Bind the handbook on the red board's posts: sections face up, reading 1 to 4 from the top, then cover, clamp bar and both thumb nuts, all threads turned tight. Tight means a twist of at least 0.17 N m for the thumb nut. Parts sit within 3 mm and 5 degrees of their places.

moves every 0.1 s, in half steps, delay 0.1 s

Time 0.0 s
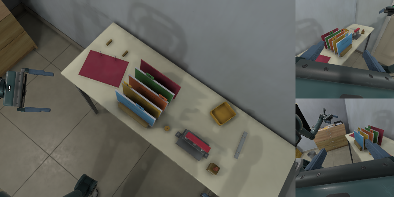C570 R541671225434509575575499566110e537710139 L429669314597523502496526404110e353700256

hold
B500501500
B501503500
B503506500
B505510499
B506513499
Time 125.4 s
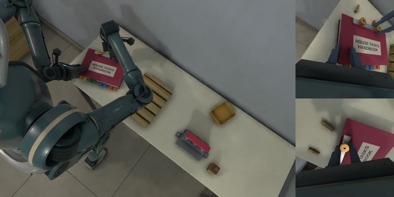C570 R471730385500600500514500401024e502683317 L433732371545571554588474460030e383665407

R500504500500612500500
R500504500499604501500
R501504499499566501500
R501504499500526500500
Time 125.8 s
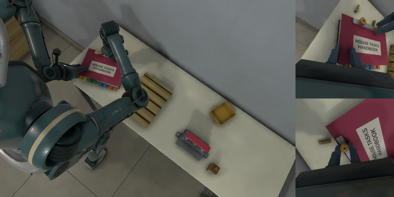C570 R471730385500600500439500421024e498688316 L433732371545571554588474460030e383665407

hold
hold
R500504500500454500510
R500504500500408500506
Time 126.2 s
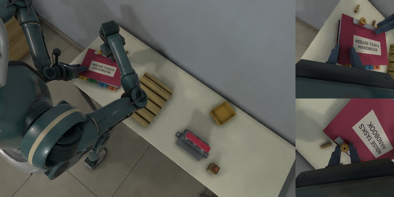C570 R471730385500600500430500429024e498689316 L433732371545571554588474460030e383665407

R501500499500388500500
R500500500500388500500
R501500501500388500500
R501500501500388500500
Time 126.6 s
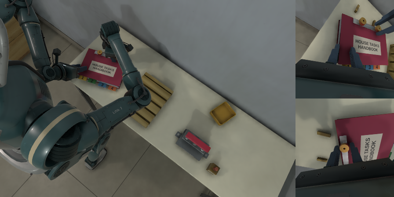C570 R471730385500600500495500400030e501684316 L433732371545571554588474460030e383665407

R500500500500390500500
R500500500501390499500
R501500501501388499500
R500500500500388500500
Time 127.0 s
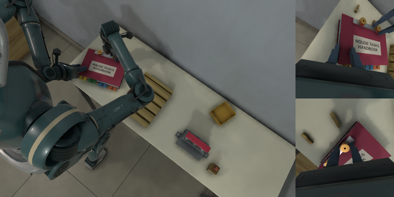C570 R471730385500600500568500427030e504679317 L433732371545571554588474460030e383665407

R500500500500388500500
R500500500500388500500
R501500501500388500500
R501500501500388500500
